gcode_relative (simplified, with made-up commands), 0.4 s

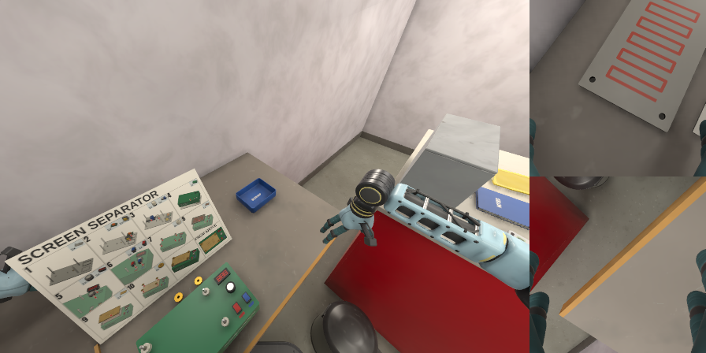R 418 -257 117, 0 0 -100, 0 100 0, 112, tips 19 -66 131, 19 66 131, -19 66 131, -19 -66 131. L 346 633 60, 65 -17 -74, -27 -96 -2, 112, tips 18 72 128, 19 -74 126, -19 -74 126, -19 75 126. Base. Head 0 43. Camera 135 1 638, 73 0 -68, 0 -100 0

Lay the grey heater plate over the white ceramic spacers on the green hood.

T2 G91 G1 X19.5 Y-16.6 Z-3.5 A0.3 B2.0 C-13.6 S111.7
T2 M100 (thumb) 0.0 -0.4 -0.2
T2 M100 (index) 0.0 2.8 1.6
T2 M100 (middle) 0.0 5.1 2.1
T2 M100 (ring) 0.0 -4.2 1.5
